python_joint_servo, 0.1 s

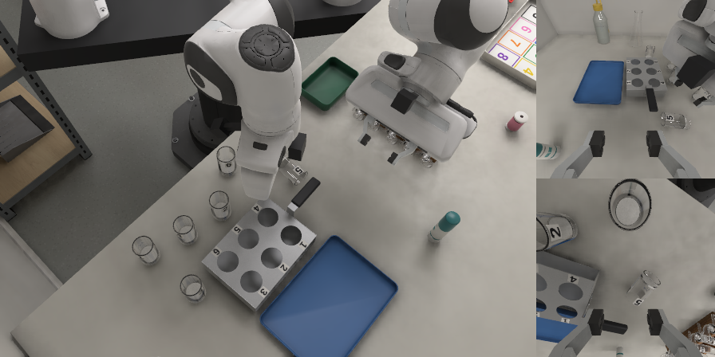R joints 25 42 14 85 -9 52 -23, 648 67 897, 1 6 -100, -89 45 1, 47. L joints 0 18 5 123 106 39 44, 685 238 953, 57 -67 -47, -76 -65 0, 45. Camera 1028 -17 1589, -44 8 -89, 17 99 1
right.servo_j([0.434, 0.731, 0.238, 1.475, -0.151, 0.913, -0.405])
right.gripper.move(0.047)
left.servo_j([0.007, 0.306, 0.092, 2.144, 1.852, 0.678, 0.760])
left.gripper.move(0.045)

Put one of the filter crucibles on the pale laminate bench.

right.servo_j([0.483, 0.741, 0.200, 1.468, -0.147, 0.912, -0.247])
right.gripper.move(0.052)
left.servo_j([-0.033, 0.273, 0.060, 2.132, 1.742, 0.720, 0.845])
